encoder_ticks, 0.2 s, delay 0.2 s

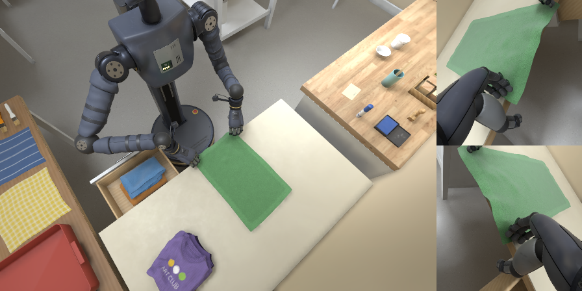R joints 28 55 -54 122 41 -60 24, 427 -167 818, -5 -3 -100, 81 59 -6, 45, tips 15 17 125, 21 77 125, 4 77 125, -13 78 122, -28 80 109. L joints 5 16 -19 121 -156 85 172, 432 115 817, -4 3 -100, -80 59 5, 45, tips 15 -16 124, 20 -77 125, 4 -76 125, -12 -78 121, -28 -79 109. Torso joints 700. Base. Camera 784 -292 1839, -29 26 -92, 64 77 2
2369,2668,1431,3440,2511,1371,2320,45,15,17,125,21,77,125,4,77,125,-13,78,122,-28,80,109,2100,2226,1834,3425,270,3019,4009,45,15,-16,124,20,-77,125,4,-76,125,-12,-78,121,-28,-79,109,700,0,0,2048

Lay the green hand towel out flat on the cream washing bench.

2419,2661,1459,3458,2541,1316,2343,33,15,25,124,21,71,125,4,72,125,-13,68,121,-28,70,109,2088,2189,1898,3484,278,3023,3975,37,15,-21,124,21,-73,125,4,-73,126,-12,-70,121,-28,-72,109,699,0,0,2048
